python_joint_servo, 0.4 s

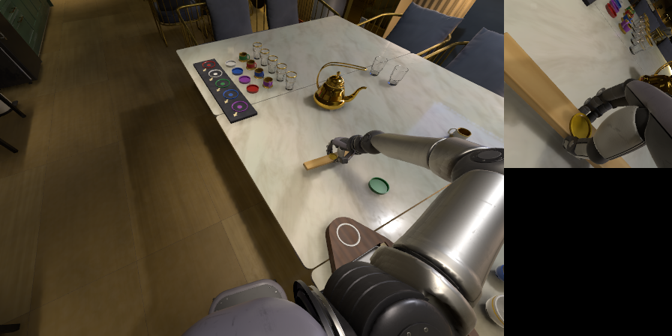R joints 122 68 15 78 -38 -16 -36, 504 -451 67, 0 0 -100, 100 9 0, 28, tips 13 18 104, 18 59 105, 4 59 106, -8 34 55. Torso joints 762. Base. Head -15 55. Camera 121 -22 674, 55 -15 -82, -26 -97 0
arm.servo_j([2.132, 1.188, 0.261, 1.366, -0.657, -0.271, -0.621])
arm.gripper.move(0.028)
arm.move_thumb(0.013, 0.018, 0.104)
arm.move_index(0.018, 0.059, 0.105)
arm.move_middle(0.004, 0.059, 0.106)
arm.move_ring(-0.008, 0.034, 0.055)
torso.move(0.762)
base.move(0.000, 0.000, 0.000)
head.move(-0.262, 0.958)

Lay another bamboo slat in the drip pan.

arm.servo_j([2.777, 1.239, -0.167, 1.671, -0.840, -0.525, -0.732])
arm.gripper.move(0.013)
arm.move_thumb(0.013, 0.025, 0.103)
arm.move_index(0.017, 0.055, 0.105)
arm.move_middle(0.004, 0.056, 0.105)
